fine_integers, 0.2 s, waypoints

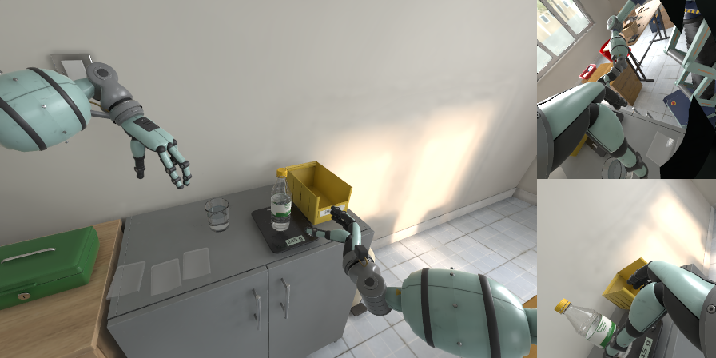R 627 82 141, 42 90 -10, 91 -42 2, 96, tips 15 -12 123, 21 106 124, 4 107 126, -12 107 122. L 452 432 291, -2 0 -100, -8 100 1, 96, tips 15 12 123, 23 -103 125, 6 -106 125, -10 -40 66. Camera 132 35 549, 80 33 -50, 38 -92 -1
62716,8184,14089,-16066,-10399,-14757,9600,1493,-1193,12302,2111,10622,12381,353,10665,12560,-1239,10681,12200,45160,43233,29135,1326,-31164,-80,9600,1482,1221,12299,2341,-10266,12531,608,-10623,12509,-1015,-3991,6610

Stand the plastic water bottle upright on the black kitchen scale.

done
